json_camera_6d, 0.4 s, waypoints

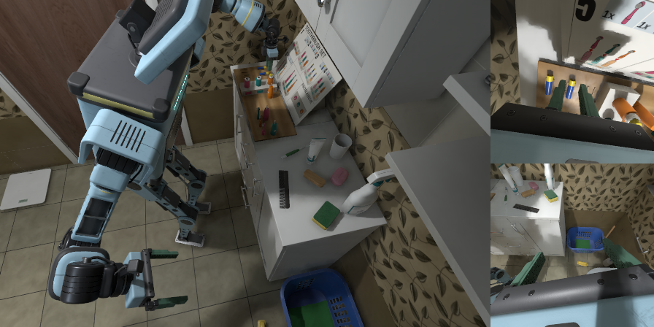R -172 284 671, 77 20 61, 35 65 -67, 110. L 128 -523 1433, -1 55 84, 21 82 -53, 26. Base. Camera 974, 1 -55 -84
{"right": {"position": [-0.172, 0.284, 0.671], "rotation": [0.532, -0.730, -0.429, 0.355, 0.652, -0.670], "gripper": 0.110}, "left": {"position": [0.128, -0.523, 1.433], "rotation": [0.977, -0.170, 0.126, 0.212, 0.819, -0.533], "gripper": 0.026}, "base": [0.000, 0.000, 0.000]}

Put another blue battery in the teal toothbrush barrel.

{"right": {"position": [-0.171, 0.284, 0.671], "rotation": [0.532, -0.730, -0.429, 0.355, 0.652, -0.670], "gripper": 0.110}, "left": {"position": [0.129, -0.502, 1.464], "rotation": [0.976, -0.179, 0.123, 0.218, 0.818, -0.533], "gripper": 0.026}, "base": [0.000, 0.000, 0.000]}
